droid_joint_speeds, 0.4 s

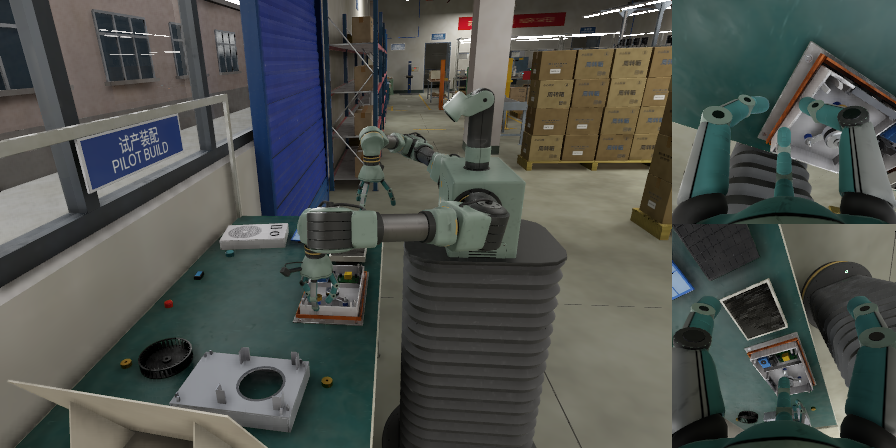R joints 101 75 -80 133 -120 128 65, 325 -343 1044, 1 1 -100, -63 78 0, 142, tips 0 -82 147, 71 41 146, -71 41 146. L joints 100 29 -112 109 -111 83 22, 457 115 900, 0 -1 -100, 84 -54 0, 41, tips 0 28 147, 25 -14 146, -25 -14 147. Torso joints 358. Base. Camera 257 1143 1545, 13 -92 -36, -99 -12 -3

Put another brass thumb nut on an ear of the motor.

[0.00, 0.00, 0.00, 0.00, 0.00, 0.00, 0.00, 0.00, 0.000, 0.000, 0.000, 0.000, 0.000, 0.000, 0.000, 0.000, 0.000, -0.01, 0.56, 0.01, 0.25, -0.17, 0.13, 0.97, 0.71, 0.000, 0.000, 0.000, 0.000, 0.000, 0.000, 0.000, 0.000, 0.000, 0.000, 0.000, 0.000, 0.000]
